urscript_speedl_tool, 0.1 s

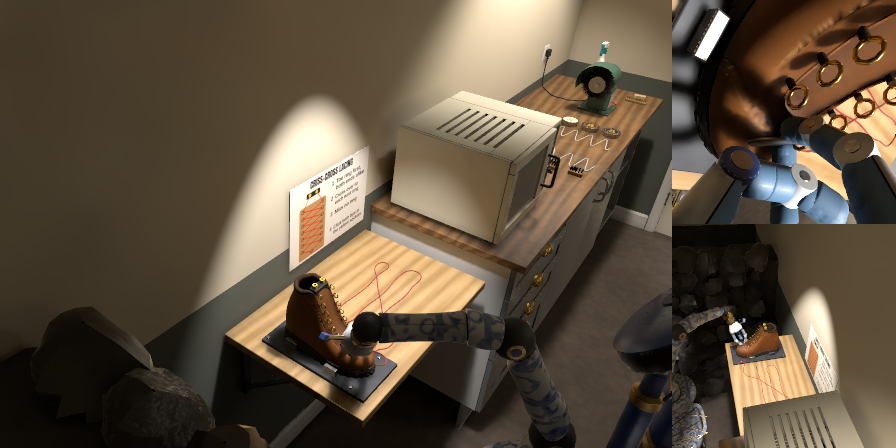R 104 1135 1155, -5 80 59, 49 -49 72, 17, tips 0 28 100, 6 3 147, -12 7 149. Base. Camera 2038, 3 54 84, 100 -5 0

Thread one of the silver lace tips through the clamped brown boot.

speedl(in_tool([0.000, 0.000, 0.000, 0.00, 0.00, 0.00]), a=5)
rq_move(231)
set_thumb([0.000, 0.000, 0.000])
set_index([0.023, 0.025, 0.013])
set_middle([-0.018, 0.017, 0.016])
set_base([0.000, 0.000, 0.00])
